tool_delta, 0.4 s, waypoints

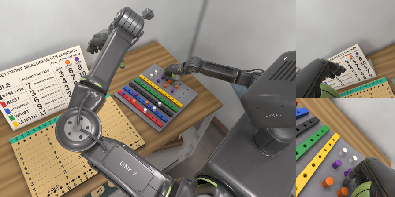R 184 956 824, 0 100 1, -74 0 68, 14, tips 15 26 124, 15 67 125, 7 44 74, -10 40 66, -22 39 59. L -93 558 581, 0 100 0, 74 0 -67, 96, tips 15 12 123, 21 -106 124, 4 -106 125, -13 -107 122, -28 -104 102. Base. Camera 988, 6 81 59, 100 -7 0

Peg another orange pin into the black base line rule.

R500500499500500501490t500507500i500492500m500500500r500500500l500500500 L499500500500500500500 B500500500
